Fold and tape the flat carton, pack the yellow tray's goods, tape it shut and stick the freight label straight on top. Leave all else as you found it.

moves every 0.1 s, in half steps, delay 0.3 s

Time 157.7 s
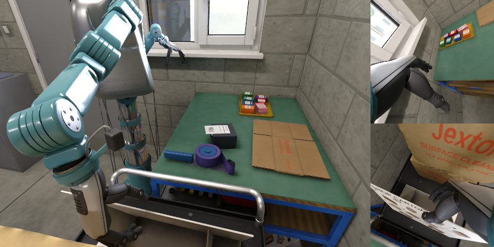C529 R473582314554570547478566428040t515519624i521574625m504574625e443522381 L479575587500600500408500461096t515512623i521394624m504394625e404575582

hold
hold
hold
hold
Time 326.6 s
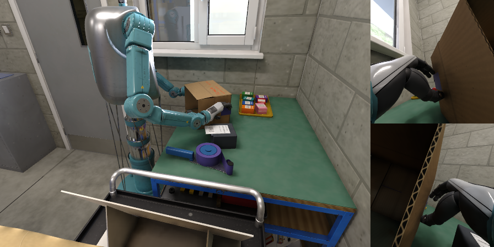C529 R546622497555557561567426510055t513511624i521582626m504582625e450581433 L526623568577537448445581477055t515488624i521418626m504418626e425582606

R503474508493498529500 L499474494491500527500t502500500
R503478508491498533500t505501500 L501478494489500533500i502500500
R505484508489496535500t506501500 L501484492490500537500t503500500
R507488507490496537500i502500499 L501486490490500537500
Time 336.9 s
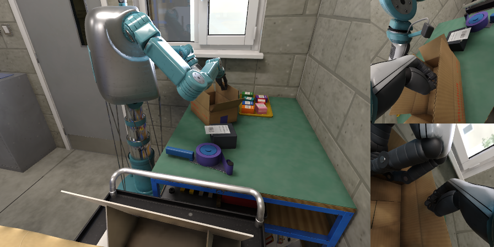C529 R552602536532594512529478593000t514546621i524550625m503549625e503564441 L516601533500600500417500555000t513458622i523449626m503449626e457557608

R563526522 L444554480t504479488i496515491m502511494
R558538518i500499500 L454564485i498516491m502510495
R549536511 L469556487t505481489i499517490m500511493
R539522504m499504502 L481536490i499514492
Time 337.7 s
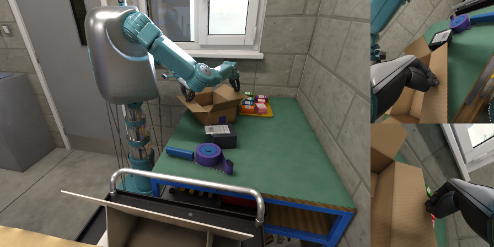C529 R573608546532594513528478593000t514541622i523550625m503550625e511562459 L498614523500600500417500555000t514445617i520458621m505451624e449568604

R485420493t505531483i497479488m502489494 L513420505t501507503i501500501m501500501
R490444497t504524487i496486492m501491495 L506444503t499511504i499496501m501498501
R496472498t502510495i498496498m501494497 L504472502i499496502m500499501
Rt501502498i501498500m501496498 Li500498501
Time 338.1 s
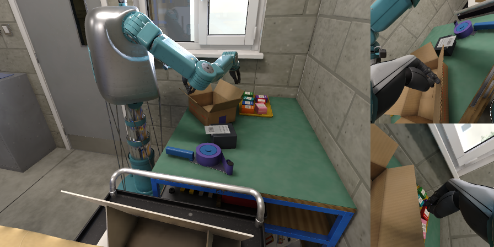C529 R572593544532594513529478593000t513544621i524547625m503550625e513558454 L501600524500600500417500555000t514445618i524456623m503452624e454562605

Rt501494502i503503502m502499500 Lt498510503i501498501
Rt499490502i501506502m501500500
Rt498491502 Lt498509503i501498501
Lt497509503i501498501 B500501497
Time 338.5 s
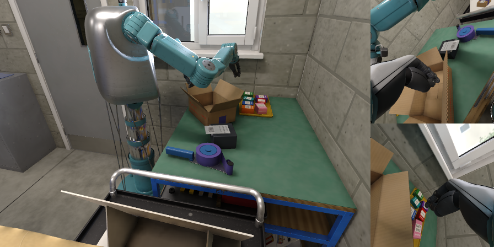C529 R570586543532594512529478593000t514551618i523545623m503550625e515555452 L502592524500600500417500555000t514448618i523452625m503451626e457559605

Rt498493502i502505502 B500502491
Lt497509502i502498500 B500504484
Rt497493502i502506502 Li502497501 B499506477
Lt496509502 B499507471
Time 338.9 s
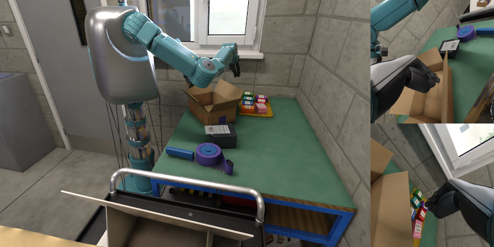C529 R570586543532594512529478593000t514547618i523546624m503549624e514555452 L502592524500600500417500556000t514449618i524452625m503452625e457559605

Rt497492501i502504501 B499509465
B499510459
B499512453
Rt497497501i501503501 B499513447
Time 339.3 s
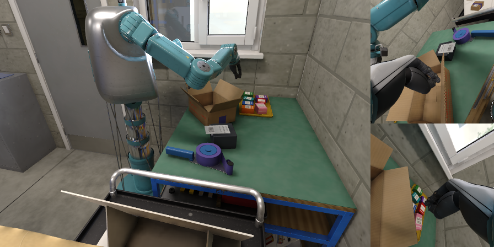C529 R570586535533594510535478591000t514546618i525550626m504549624e509555448 L501592521500600500421500561000t514450617i525452625m503452625e461559604

Rt498487502i500505502m500501501 B499514442
Rt498490502i499504501 B499515438
Rt500493502 B499516434
Rt502498502i499501500 Lm500498501 B499517430
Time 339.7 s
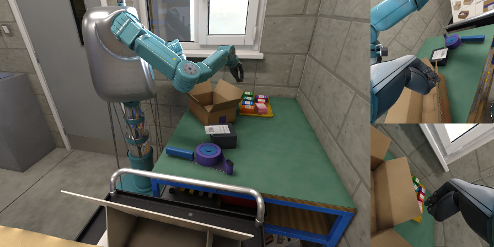C529 R568586518534594506547478585000t512540619i525549625m504550625e495555441 L498592514500600500430500572000t514451617i526450626m503453625e470559602

Rt502500502 B499518426
Rt502501502i499502501 B499519423
Rt502502501 B499520420
Rt502503501 B499520419
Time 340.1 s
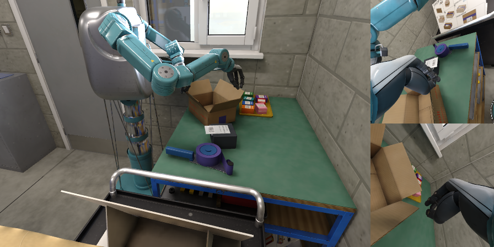C529 R561586494535594499563478574004t511531621i523549625m504551626e474555433 L492592504500600500446500584000t514451617i526450626m503453625e482559596

B499520417
Rt501503501 B499520416
Rt501503501i500499500 B499521416
Rt501504501 B499521416
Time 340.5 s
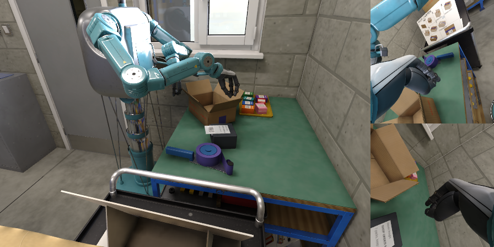C529 R547586469533594490579478557004t513532623i522551626m504551626e448555430 L482592495500600500468500595000t514451617i526450626m504453625e495559587

Rt501505500i499499499 Lm500498500 B499521417
Rt501506500 B499520418
Rt501506500 L500500500 B499519419
Rt501505499i500499500m501498499 Lm500498501 B499519421
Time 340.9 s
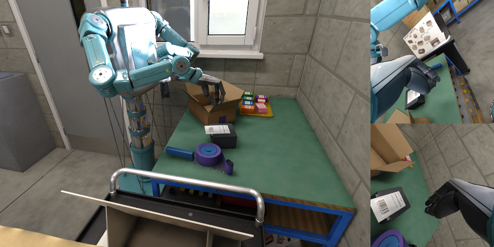C529 R526586446530594482591478534000t514536624i522551626m504551626e420555434 L469592488500600500493500600000t514451617i526450626m504453625e505559573

Rt501504499i500501500m501499499 B499519424
B499518428
Rt501503499i500498499 B499517432
Rt501504499m500499500 B499516436
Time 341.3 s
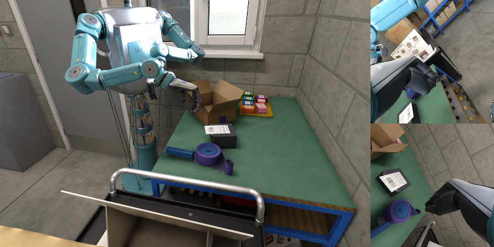C529 R500586430524594476597478511000t514539625i521549625m504550625e395555444 L456592484500600500518500598000t514451617i526450626m504453624e512559558

B499515440
B499513444
Rt501503499 B499512449
B499511455
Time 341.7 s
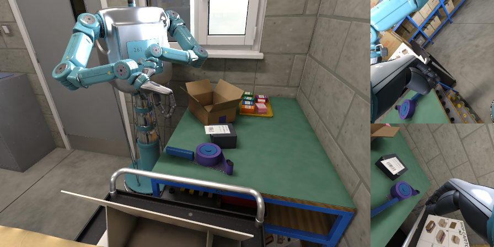C529 R476586422519594471597478490000t515540625i521551625m505550625e376555458 L444592484500600500538500593000t515451617i526450626m504453624e514559545

B499509462
B499508468
B499507474
B500505480
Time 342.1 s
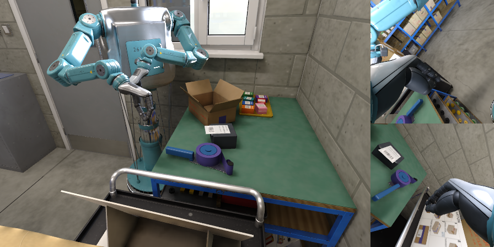C529 R457586419514594468594478475000t515541624i522551625m505550625e364555470 L435592486500600500552500585000t515451618i526450626m504453624e514559534

B500503486
R500500498 B500501493
hold
hold
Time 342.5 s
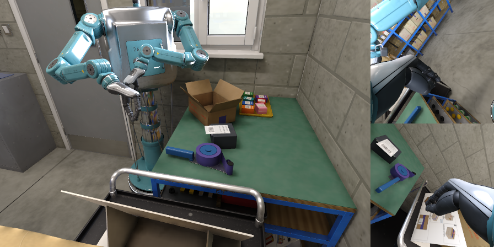C529 R447585419511594467592478467000t515541624i522551625m505550625e358555478 L431592487500600500559500581000t515451618i526450626m504453624e513559529

hold
R500498500 L500498500
R500486500e503494504 L500488500e488512516
R500472500e507482507 L500472500e476514530
R500464502e508474511 L500462500e473504535
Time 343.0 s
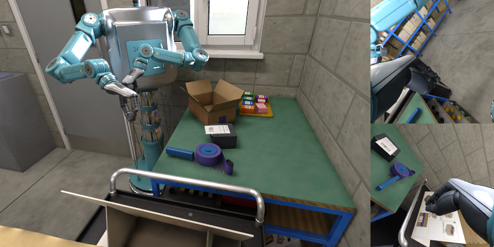C529 R445586418511594467591478466000t515541624i522551625m505550625e358555479 L430592487500600500560500580000t515451618i526450626m504453624e513559528

R500468502e507476509 L498466500e472500531
R500482500e507488507 L498482500e474510526
L500496500e483516519
hold
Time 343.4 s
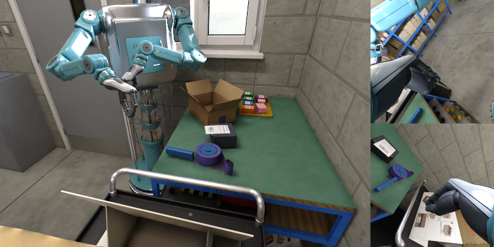C529 R445580418511594467591478466000t515541624i522551625m505550625e359552480 L430587487500600500560500580000t515452618i526450626m504453624e509560533

hold
hold
hold
E509499
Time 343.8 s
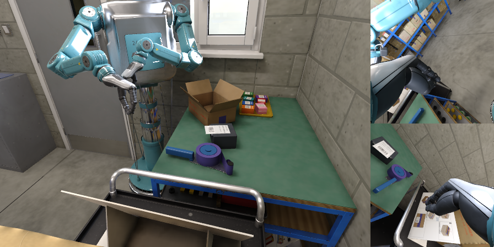C529 R445578418511594467591478466000t515541624i522551625m505550625e360551481 L430585487500600500560500580000t515452618i526450626m504453624e506562537

E531498
E563496
E596494
Li499500500 E623493
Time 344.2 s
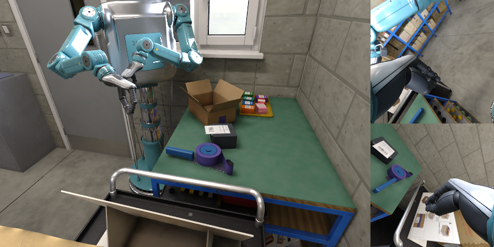C529 R445578418511594467591478466000t515541624i522551625m505550625e360551481 L430585487500600500560500580000t515452618i526450626m504453624e506562536

E639492
E643491
E633492
E611493
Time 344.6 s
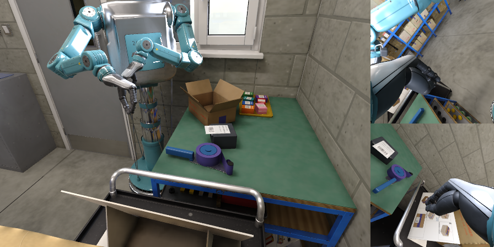C529 R445578418511594467591478466000t515541624i522551625m505550625e360551481 L430585487500600500560500580000t515452618i526450626m504453624e506562536

E579495
hold
hold
hold
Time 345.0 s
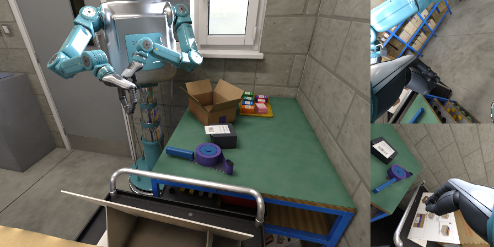C529 R445578418511594467591478466000t515541624i522551625m505550625e360551481 L430585487500600500560500580000t514452618i525450626m504453624e506562536

hold
hold
hold
hold
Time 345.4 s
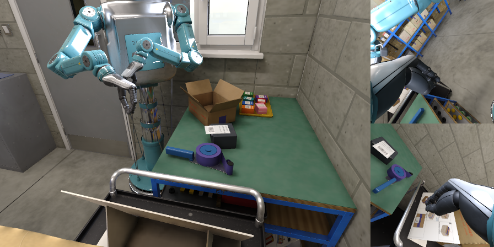C529 R445578418511594467591478466000t515541624i522551625m505550625e360551481 L430585487500600500560500580000t514452618i525450626m504453624e506562536

B501500497
B504498486
B509495470
R498502497 B515493454
B518491442
Li501500500 B520490436
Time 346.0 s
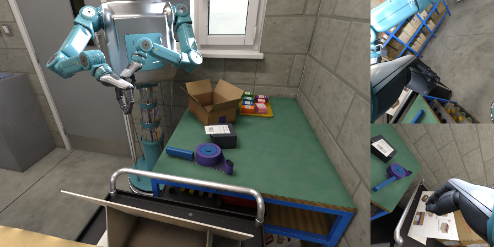C529 R441578417510594467591478464000t515541624i522551625m505550625e358551481 L428585486500600500562500578000t514452618i525450626m504453624e505562534

B520490437
B518491443
B514493453
Lt495506502 B509495468
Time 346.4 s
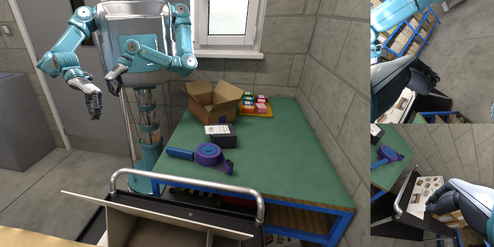C529 R413578408504594466583478448000t515541624i522551625m505550625e344551486 L412585479500600500575500566000t515452618i526450626m504453624e497562515

Li499500500 B504498486
hold
hold
Li500501500
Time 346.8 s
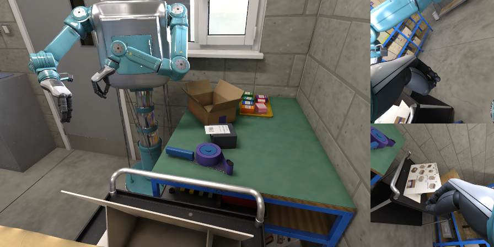C529 R392578406500594466576478438000t515541624i522551625m505550625e332551493 L400585476500600500583500556000t515452618i526450626m504453624e488562498

hold
hold
hold
hold
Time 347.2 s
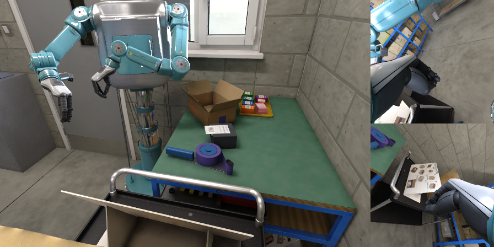C529 R392578406500594465576478439000t515541624i522551625m505550625e331551493 L400585476500600500583500557000t514452618i526450626m504453624e488562498

B496501500
B485505500
Lt495506502 B471509500
B461513499
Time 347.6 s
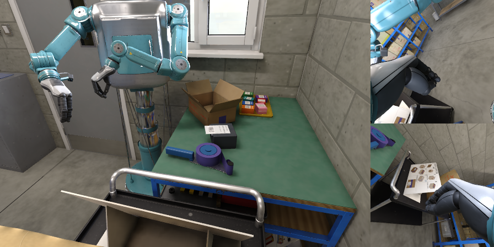C529 R392578406499594466576478439000t515541624i522551625m505550625e331551493 L400585476500600500583500556000t514452618i526450626m504453624e488562498

B460513499
Lm500498501 B469510500
B486504500
hold
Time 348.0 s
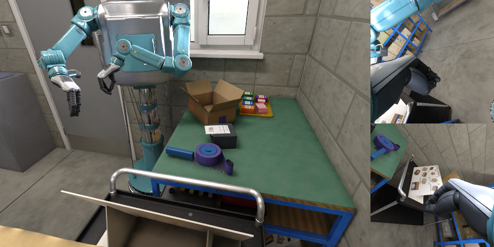C529 R396578420499594465576478438000t515541624i522551625m505550625e334550504 L404585490500600500583500556000t514453618i526450626m504453624e490562509

hold
hold
hold
hold
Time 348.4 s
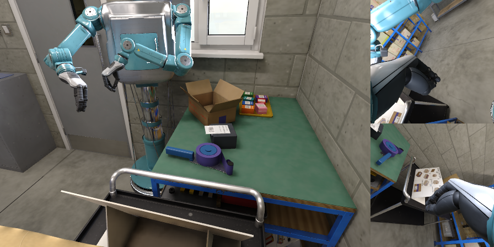C529 R397578425499594465576478438000t515541624i522551625m505550625e336551513 L405585495500600500583500556000t514453618i526450626m504453624e492562518

hold
hold
hold
hold
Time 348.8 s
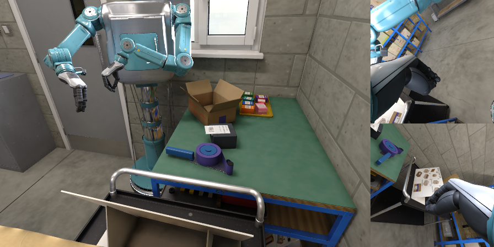C529 R397578425499594465576478438000t515541624i522551625m505550625e336551512 L405585495500600500583500556000t514453618i526450626m504453624e492562517

Le495510511
Le481528531
Le471540548
Le463540557
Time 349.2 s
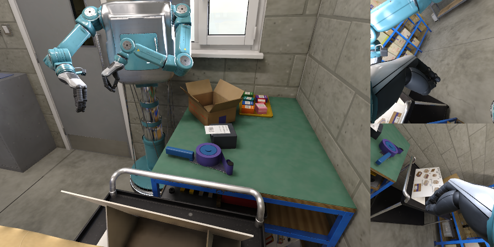C529 R397578425499594465576478438000t515541624i522551625m505550625e336551512 L405585495500600500583500556000t514453618i526450626m504453624e492562517

Le459536559
Le456530559
Le464522548
Li500499500
